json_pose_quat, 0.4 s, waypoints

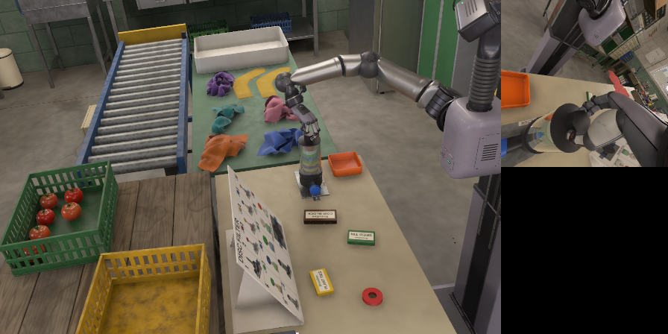R 494 -274 214, 1 -1 -100, -56 83 -1, 32, tips 15 17 104, 20 63 105, 5 61 105, -9 36 47. Base. Camera 750 1170 1093, -2 -83 -56, -99 10 -10
{"arm": {"position": [0.494, -0.274, 0.214], "rotation": [0.004, -0.293, 0.956, -0.005], "gripper": 0.032, "thumb": [0.015, 0.017, 0.104], "index": [0.020, 0.063, 0.105], "middle": [0.005, 0.061, 0.105], "ring": [-0.009, 0.036, 0.047]}, "base": [0.000, 0.000, 0.000]}

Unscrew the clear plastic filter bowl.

{"arm": {"position": [0.493, -0.274, 0.214], "rotation": [0.000, -0.466, 0.885, 0.002], "gripper": 0.038, "thumb": [0.014, 0.014, 0.105], "index": [0.020, 0.067, 0.105], "middle": [0.005, 0.065, 0.105], "ring": [-0.008, 0.035, 0.048]}}
